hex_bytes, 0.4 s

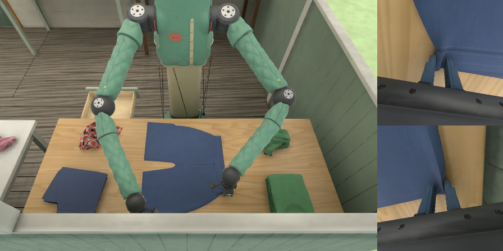R -231 1282 331, 0 100 0, 1 0 -100, 18. L 207 1281 459, 0 100 0, -1 0 100, 18. Base. Camera 2116, 0 82 57, 100 -1 0

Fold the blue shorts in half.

7F77DD8088007F27FEECE7FE82880780A80B804EDC800800800
